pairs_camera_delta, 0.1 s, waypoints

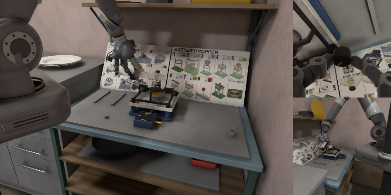R -68 -119 997, 27 76 59, -67 -29 68, 27, tips 0 -27 175, 30 104 173, 0 24 178, -30 96 176. Base. Camera 1231, 2 -92 -39

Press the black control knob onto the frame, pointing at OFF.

position x=+5 y=+3 z=-14 rotation rx=-0.7 ry=-5.0 rz=-1.3 grip=-14 thumb thumb_x=+0 thumb_y=+23 thumb_z=-9 index index_x=+0 index_y=+0 index_z=+0 middle middle_x=+0 middle_y=-36 middle_z=-17 ring ring_x=+0 ring_y=-1 ring_z=+0 | base forward=+0 left=+0 turn_left=+0.0
